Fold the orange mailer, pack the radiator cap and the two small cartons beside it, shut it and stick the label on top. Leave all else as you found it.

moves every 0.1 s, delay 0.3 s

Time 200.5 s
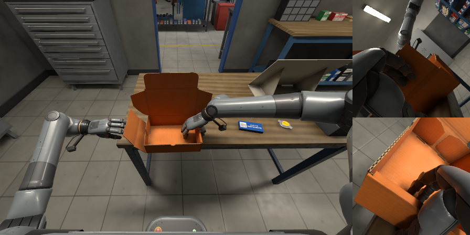C549 R522644346508600501400508502058t517511623i527589624m506581624r485576621e600550297 L439628340567573515426567506058t517491624i527416625m506416625r484416621e401612252 E500549

hold
hold
L500501502
hold
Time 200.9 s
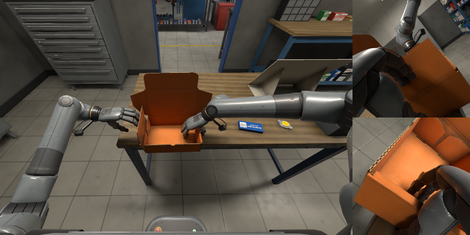C549 R522644346508600501400508502058t517511623i527589624m506581624r485576621e600550297 L449622345557582504418557495058t517491624i527416625m506416625r484416621e400609259 E500549

L502501502t500501500i500499500m500498500r500499500
L511499503500500498500
L522497504500501496500
L527500504500501494500i500499500m500498500
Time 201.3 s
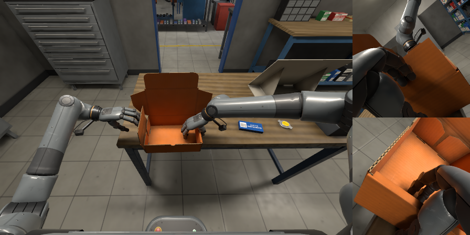C549 R522644346508600501400508502058t517511623i527589624m506581624r485576621e600550297 L449622345557582504418557495058t517491624i527416625m506416625r484416621e400609259 E500549

L526505504500500494500
L524511503500500495500m500500501
L522514504i500496500m500501500
R507514500 L518514503499500505500
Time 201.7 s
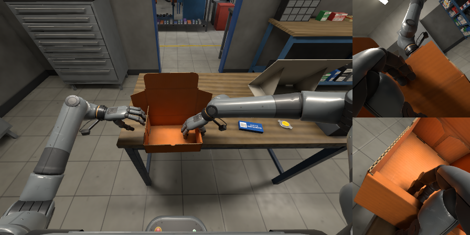C549 R522644346508600501400508502058t517511623i527589624m506581624r485576621e600550297 L457621346562579504421562496060t517491624i527417625m506414625r484415621e404611260 E500549

L513511503499500512500i500499500m500499500
L509508503499500516500
L507507503499500518500i500501500m500498501
L506506502498500519500m500498501
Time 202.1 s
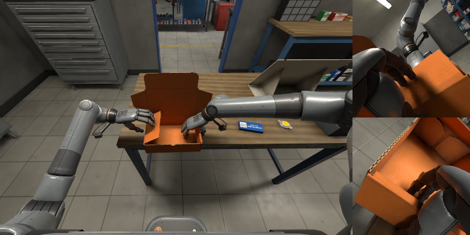C549 R522644346508600501400508502058t517511623i527589624m506581624r485576621e600550297 L466625346563578503423563496060t517491624i527414625m506416624r484415621e408613261 E500549

L506506502498500519500
L506506502499500519500m500499500
L505506502499500519500
R506514500 L504506502498500519500
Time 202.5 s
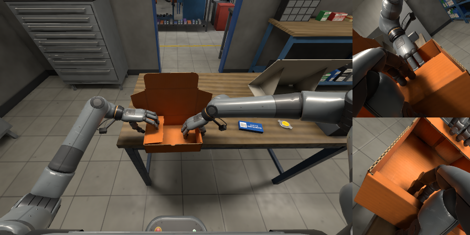C549 R522644346508600501400508502058t517511623i527589624m506581624r485576621e600550297 L468628346541591502409541495061t517492624i527414625m506414625r484415621e404610264 E500549

L504506503498500518500
L503504503499500511500
L501502502500500504500m500501500
hold
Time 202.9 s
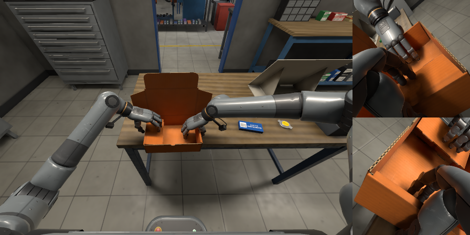C549 R522644346508600501400508502058t517511623i527589624m506581624r485576621e600550297 L469630346514599501401514494061t517492624i527415625m506413625r484415621e402606270 E500549

hold
L502504502499500505500t500498500i500503500m500502500r500502500
L504506503498500509500t500495500i499505500m500505500r500505500
L502505503499501507500i500505500m500505500
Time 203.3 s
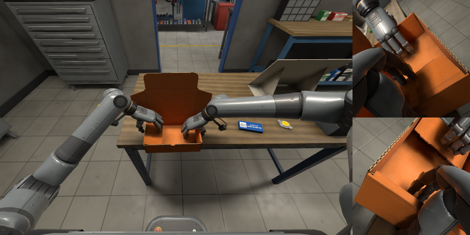C549 R522644346508600501400508502058t517511623i527589624m506581624r485576621e600550297 L469631346504600501400504494061t517492624i527415625m506413625r484415621e402604273 E500549

Lt500495500i500505500m500505500r500505500
L499504502500500501500t500496500i500505500m500505500r500505500
L499506502t500501500i500505500r500505500
L499507502499500502500i500505500m500505500r500505500
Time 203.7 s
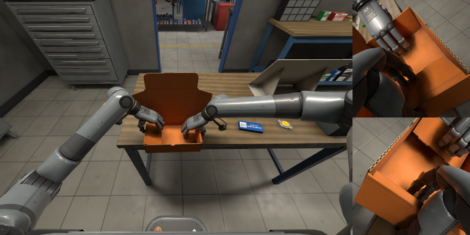C549 R522644346508600501400508502058t517511623i527589624m506581624r485576621e600550297 L470632346495600500400495495054t517488624i527419625m506416624r484419621e403603276 E500549

L499507502t500494500i500503500m500501500r500502500
L499506502499500502500
L499506502r500501500
L499505502500500502500t500494499i500504499m500503499
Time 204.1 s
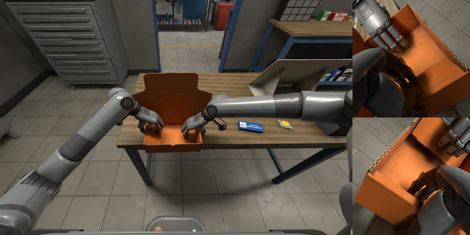C549 R522644346508600501400508502058t517511623i527589624m506581624r485576621e600550297 L469633347494600500400494495050t517487624i526423625m506419625r485424621e403603276 E500549

L499506502500500502500i500505499
L499506502499500502500m500503500r500502500
L500505502499500502500t500496500i500504500
L500505502500500502500i500504500m500501500r500502500
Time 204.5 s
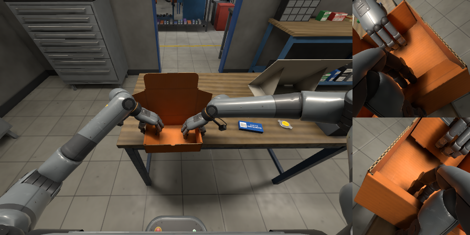C549 R522644346508600501400508502058t517511623i527589624m506581624r485576621e600550297 L469635347492600500400492495043t517482624i526424625m506420624r485425621e403603276 E500549

L500505502500500502500t500496500i500504500m500502500r500502500
L500505502499500502500t501495499i500504500r500501500
L500505502t501494499i500504500m500503500r500501500
L499505502t501493499i500505500r500501500
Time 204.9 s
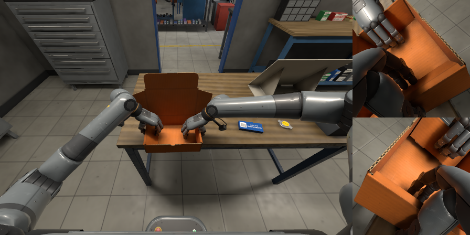C549 R522644346508600501400508502058t517511623i527589624m506581624r485576621e600550297 L468636347489599500401489495039t517480623i526427624m506423624r485427621e403603276 E500549

L499505501t501492499i500505499m500503500
L500505501t500491499i500505499m500503500r500501500
L500505502t500490499i500506499m500503500r500502500
L500505502t501489498i500506499m500503500
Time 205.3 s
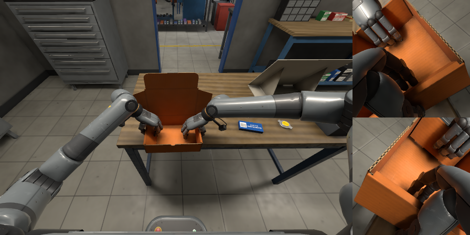C549 R522644346508600501400508502058t517511623i527589624m506581624r485576621e600550297 L468637347487599499401487495033t517477623i526430624m506426624r485428621e403602276 E500549

L500505502t501489498i500507499m500503500r500502500
L500505502500500499500t501488497i499507498m500503499r500502500
Lt501487497i499508498m500503499
L501505502t501486496m500503499r500502500
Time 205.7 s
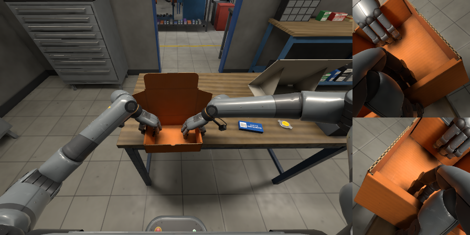C549 R522644346508600501400508502058t517511623i527589624m506581624r485576621e600550297 L467638347487599499401487495026t517473623i525433624m506429624r485430621e403603276 E500549

L500505502500500499500t502485496i499509498r500502499
L500506502t502484496i499510498m500503500r500503499
L499506502i499511497m500503499
L499506502499500499500t502482495i499512497m500504499r500502500
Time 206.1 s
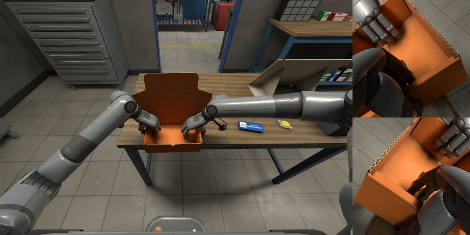C549 R522644346508600501400508502058t517511623i527589624m506581624r485576621e600550297 L467639347488599499401488495022t517472623i525434624m506432623r486432621e403603276 E500549

L499507502
L498507501t502480494i499513496m500505499
L497508501
L498508502499500499500t503479493i499515496m500506498r500503499
